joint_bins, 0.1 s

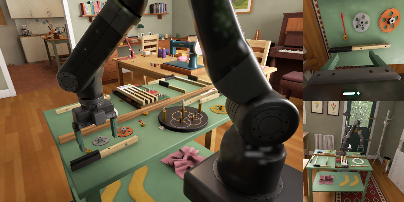R joints -48 35 101 0 44 47, 392 272 70, 0 0 -100, 3 -100 0, 97. Torso joints 421. Base. Camera -115 415 410, 75 -52 -39, -58 -81 -4

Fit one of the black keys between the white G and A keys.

124 131 122 128 130 132 226 128 128 128 128
